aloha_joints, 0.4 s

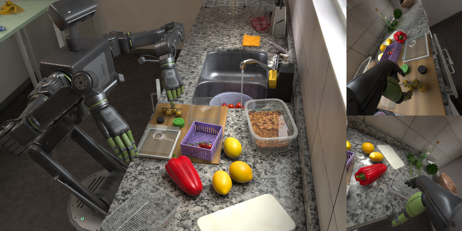R joints 101 73 -67 104 -109 99 -131, 464 -417 186, 0 1 -100, 91 -42 0, 96, tips 15 -12 123, 21 106 124, 4 106 125, -13 107 122, -28 104 102. L joints 92 37 -80 116 78 -63 28, 433 10 71, 4 -5 -100, -58 81 -6, 27, tips 15 -17 124, 15 -76 126, 7 -43 74, -9 -40 66, -22 -39 60. Torso joints 337. Base. Camera 969 -1083 859, -36 74 -58, 92 38 -8
[1.604, 0.647, -1.388, 2.029, 1.360, -1.103, 0.494, 0.28, 0.015, -0.017, 0.124, 0.015, -0.076, 0.126, 0.007, -0.043, 0.074, -0.009, -0.040, 0.066, -0.022, -0.039, 0.060, 1.768, 1.266, -1.171, 1.819, -1.903, 1.735, -2.282, 1.00, 0.015, -0.012, 0.123, 0.021, 0.106, 0.124, 0.004, 0.106, 0.125, -0.013, 0.107, 0.122, -0.028, 0.104, 0.102, 0.337, 0.000, 0.000, 0.000]

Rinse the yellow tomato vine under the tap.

[1.590, 0.650, -1.396, 2.034, 1.344, -1.094, 0.497, 0.28, 0.015, -0.018, 0.124, 0.015, -0.076, 0.126, 0.007, -0.043, 0.074, -0.009, -0.040, 0.065, -0.021, -0.039, 0.060, 1.769, 1.266, -1.170, 1.821, -1.903, 1.736, -2.281, 1.00, 0.015, -0.012, 0.123, 0.021, 0.106, 0.124, 0.004, 0.106, 0.125, -0.013, 0.107, 0.122, -0.028, 0.104, 0.102, 0.338, 0.000, 0.000, 0.000]
